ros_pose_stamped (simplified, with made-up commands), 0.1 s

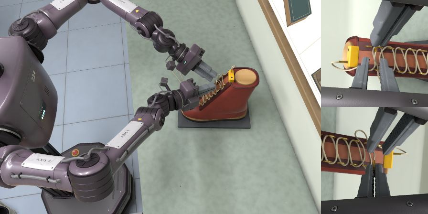R 691 74 254, 89 42 -19, 13 16 98, 2. L 697 119 259, 77 -45 -45, -49 4 -87, 16. Base. Camera 565 -500 1103, -5 51 -86, 100 -3 -8
right_pose: {position: {x: 0.6913, y: 0.0736, z: 0.2538}, orientation: {x: 0.383, y: 0.668, z: 0.524, w: 0.364}}
right_gripper: {position: 0.0023}
left_pose: {position: {x: 0.6968, y: 0.1190, z: 0.2585}, orientation: {x: -0.499, y: 0.690, z: -0.480, w: 0.209}}
left_gripper: {position: 0.0164}
base: {forward: 0.0000, left: 0.0000, turn_left: 0.000}

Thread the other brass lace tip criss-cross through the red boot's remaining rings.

right_pose: {position: {x: 0.6879, y: 0.0728, z: 0.2551}, orientation: {x: 0.351, y: 0.664, z: 0.525, w: 0.401}}
right_gripper: {position: 0.0000}
left_pose: {position: {x: 0.6957, y: 0.1071, z: 0.2594}, orientation: {x: -0.493, y: 0.692, z: -0.490, w: 0.197}}
base: {forward: 0.0001, left: 0.0000, turn_left: 0.000}
